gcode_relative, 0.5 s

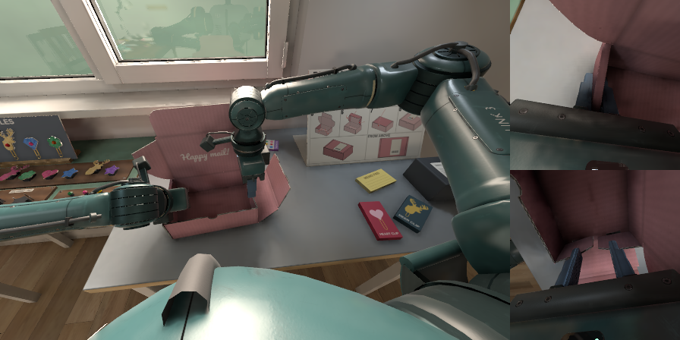R 401 -85 76, 0 0 -100, 100 -4 0, 43. L 441 116 28, 62 -2 -78, -5 -100 -2, 10. Base. Head -15 45. Camera 105 -21 431, 69 -18 -70, -26 -97 0

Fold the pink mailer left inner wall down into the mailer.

T1 G91 G1 X0.0 Y0.0 Z0.0 A0.0 B0.0 C0.0 S43.5
T2 G91 G1 X-0.1 Y0.4 Z-4.9 A0.2 B-0.3 C0.2 S13.0
